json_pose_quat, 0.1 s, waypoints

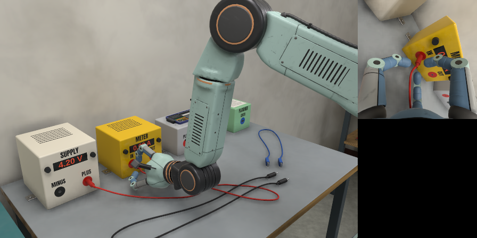R 600 155 40, 95 1 -31, 16 -87 47, 30, tips 0 -23 133, 20 12 133, -20 11 132. Base. Camera -104 636 514, 69 -62 -36, -67 -74 0
{"arm": {"position": [0.600, 0.155, 0.040], "rotation": [0.148, 0.781, 0.208, 0.570], "gripper": 0.030, "thumb": [0.000, -0.023, 0.133], "index": [0.020, 0.012, 0.133], "middle": [-0.020, 0.011, 0.132]}, "base": [0.000, 0.000, 0.000]}

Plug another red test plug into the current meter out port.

{"arm": {"position": [0.585, 0.155, 0.047], "rotation": [0.148, 0.783, 0.209, 0.566], "gripper": 0.031, "thumb": [0.000, -0.023, 0.132], "index": [0.021, 0.012, 0.132], "middle": [-0.020, 0.012, 0.132]}}
